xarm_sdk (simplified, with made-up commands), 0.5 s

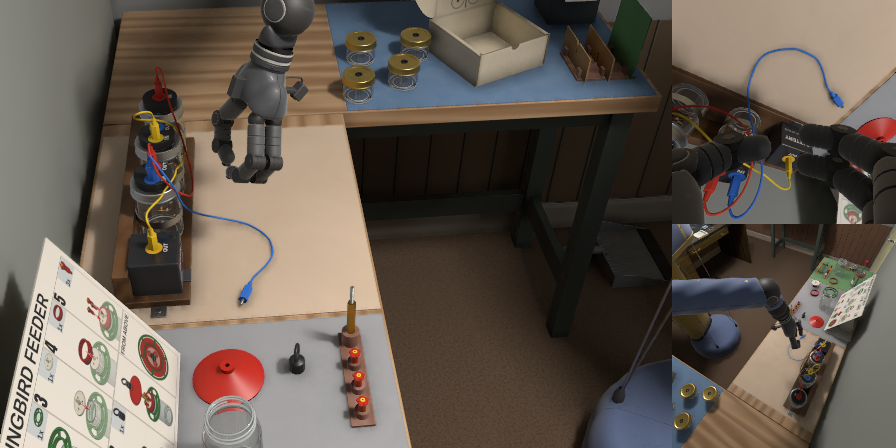R 938 -424 158, 41 6 -91, -10 99 3, 24, tips 0 -24 159, 15 23 160, -15 23 160. Camera 1262 559 953, -34 -67 -66, -89 45 1
arm.set_servo_cartesian([938.4, -423.9, 158.5, 178.4, 24.4, -175.0])
arm.set_gripper_position(134)
arm.move_thumb(0.0, -23.7, 159.1)
arm.move_index(15.2, 22.7, 160.3)
arm.move_middle(-15.2, 22.8, 160.4)

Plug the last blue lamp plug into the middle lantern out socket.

arm.set_servo_cartesian([952.2, -352.1, 104.0, 183.1, 3.3, -131.8])
arm.move_thumb(0.0, -23.6, 159.1)
arm.move_index(15.2, 22.3, 160.8)
arm.move_middle(-15.2, 23.0, 160.5)
